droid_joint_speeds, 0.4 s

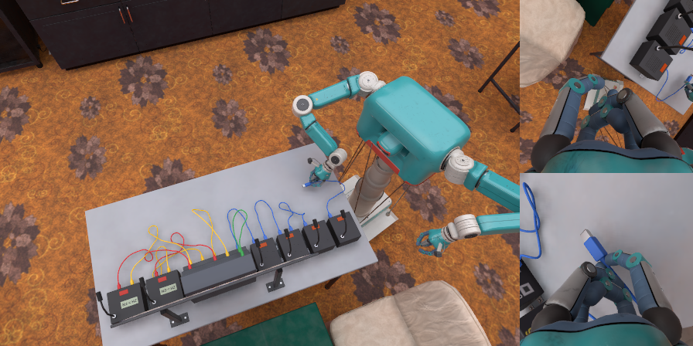R joints 74 37 -92 117 -137 85 117, 427 -125 44, 48 -11 -87, -84 20 -50, 0, tips 0 18 95, 7 0 121, 0 -16 67, -8 0 121. L joints 92 117 -82 130 -72 64 7, 361 412 290, 37 -18 -91, 83 -38 41, 0, tips 0 -18 96, 12 0 123, 0 16 67, -11 0 123. Torso joints 501. Base. Camera 1120 361 1659, -28 -37 -88, -82 58 1

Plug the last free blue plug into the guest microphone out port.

[0.31, 0.33, -0.08, 0.03, 0.17, -0.95, -1.34, 1.00, 0.000, 0.000, 0.000, 0.000, 0.000, 0.000, 0.000, 0.000, 0.000, 0.000, 0.000, 0.000, 0.00, 0.00, 0.00, 0.00, 0.01, 0.01, 0.00, 1.00, 0.000, 0.000, 0.000, 0.000, 0.000, 0.000, 0.000, 0.000, 0.000, 0.000, 0.000, 0.000, -0.003, 0.000, 0.000, 0.000]
